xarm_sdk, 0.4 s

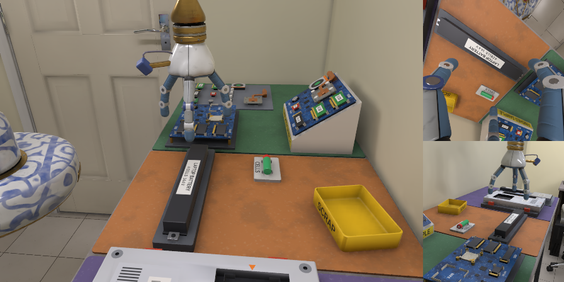R 479 -79 160, 0 0 -100, 34 94 0, 135, tips 0 -76 147, 65 38 147, -65 38 147. Camera 339 -674 411, 25 86 -45, 96 -29 -2
arm.set_servo_cartesian([478.7, -79.3, 159.5, 180.0, 0.0, 159.9])
arm.set_gripper_position(806)
arm.move_thumb(0.0, -76.2, 147.0)
arm.move_index(64.9, 37.5, 146.9)
arm.move_middle(-64.9, 37.5, 146.9)

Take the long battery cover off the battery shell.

arm.set_servo_cartesian([475.1, -87.8, 155.4, 180.0, 0.0, 135.9])
arm.set_gripper_position(725)
arm.move_thumb(0.0, -68.9, 146.4)
arm.move_index(58.4, 33.0, 146.6)
arm.move_middle(-58.4, 33.0, 146.6)
